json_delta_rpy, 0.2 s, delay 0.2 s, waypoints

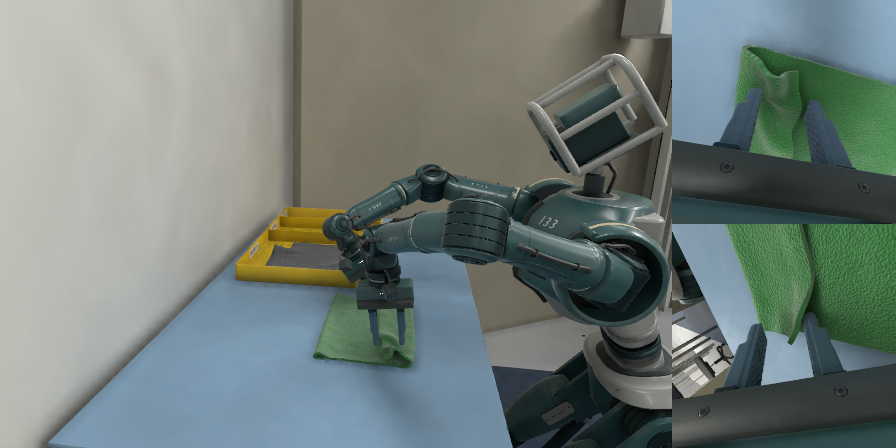R 440 -120 40, -64 1 -77, 77 0 -64, 35. L 420 142 46, -13 1 -99, 99 -1 -13, 41. Base. Camera 383 1144 555, 15 -95 -26, -99 -16 2

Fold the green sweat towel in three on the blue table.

{"right": {"position": {"x": 29.6, "y": 4.7, "z": 20.0}, "rotation": {"roll": -0.1, "pitch": 0.0, "yaw": 0.0}, "grip": 0.34}, "left": {"position": {"x": 6.2, "y": -1.0, "z": 10.0}, "rotation": {"roll": -0.1, "pitch": 0.6, "yaw": -0.4}, "grip": 0.55}, "base": {"forward": 0.0, "left": -0.1, "turn_left": 0.0}}
